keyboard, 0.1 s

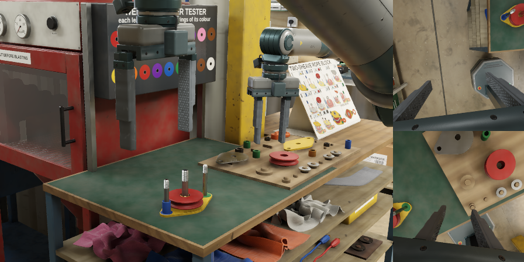R 203 341 1263, -2 100 0, 97 2 24, 60. L -56 192 738, 0 100 0, 58 0 81, 128. Base. Camera 474, 0 25 97, 100 -2 0

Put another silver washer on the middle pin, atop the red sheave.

R> d20 f4 w14 e1 x6
